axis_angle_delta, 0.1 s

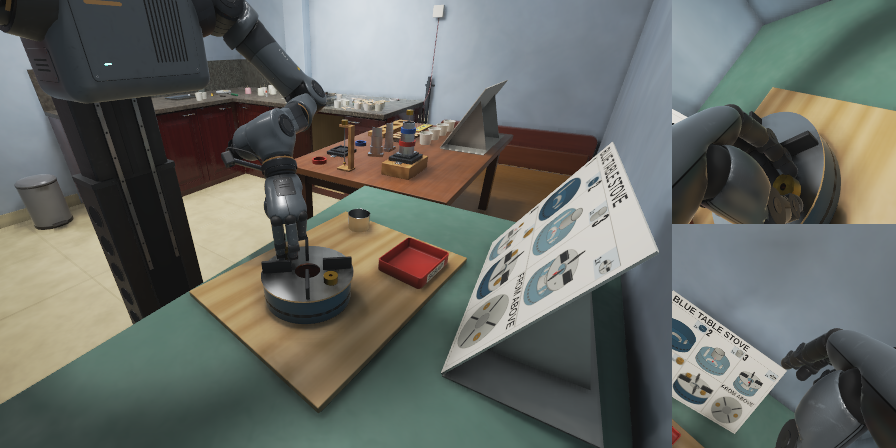R 599 70 557, 0 0 -100, 100 0 0, 96, tips 17 -13 122, 29 106 123, 6 107 125, -18 107 121. L 440 -4 86, -1 0 -100, -81 59 0, 15, tips 16 -33 123, 25 -63 125, 6 -65 125, -13 -40 59. Camera 823 -386 424, -50 73 -47, 83 56 -1

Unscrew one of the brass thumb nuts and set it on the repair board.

right position: -0.1 0.0 0.0; rotation: 0.22 -0.97 0.03 0.1
left position: 0.1 0.0 0.0; rotation: 0.02 -0.01 1.00 30.0; gripper: 0.0; thumb: 0.3 -1.7 -0.5; index: -0.1 0.9 -0.3; middle: 0.0 1.0 -0.4; ring: 0.0 -0.1 -0.1
